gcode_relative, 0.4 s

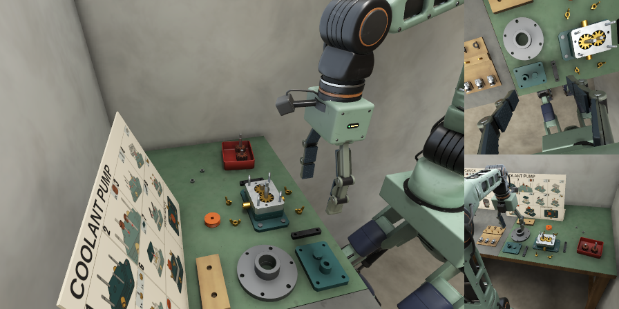R 438 72 188, 1 0 -100, -1 -100 0, 93. Base. Camera 687 426 522, -19 -82 -54, -97 23 -2

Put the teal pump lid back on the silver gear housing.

G91 G1 X-8.4 Y34.0 Z-89.8 A-0.1 B0.0 C-0.1 S120.3
